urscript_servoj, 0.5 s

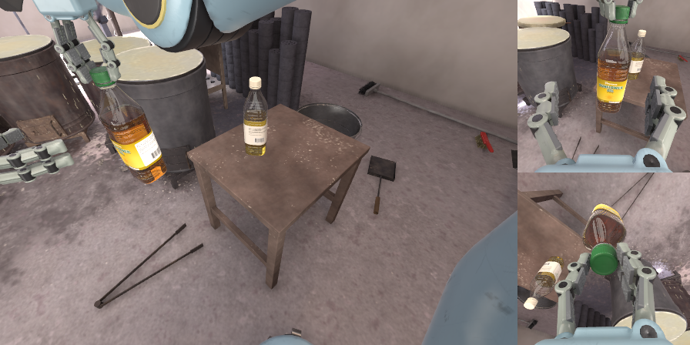R joints 63 -10 49 -5 -109 54, 649 -146 388, 0 -1 -100, 73 68 0, 35. L joints 31 -4 59 79 -66 90, 621 -8 320, 37 -92 -14, -93 -37 0, 104. Torso joints 416. Camera 133 -57 564, 50 -49 -71, -70 -71 0
servoj([1.0926, -0.1685, 0.8560, -0.0954, -1.9041, 0.9393]) # right
rq_move(170) # right
servoj([0.5418, -0.0721, 1.0268, 1.3720, -1.1502, 1.5787]) # left
rq_move(0) # left
set_torso([0.416])

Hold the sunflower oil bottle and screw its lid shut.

servoj([1.1923, -0.2684, 0.7968, -0.1132, -1.9513, 0.8655]) # right
rq_move(192) # right
servoj([0.5371, -0.0700, 1.0500, 1.3652, -1.1638, 1.5977]) # left
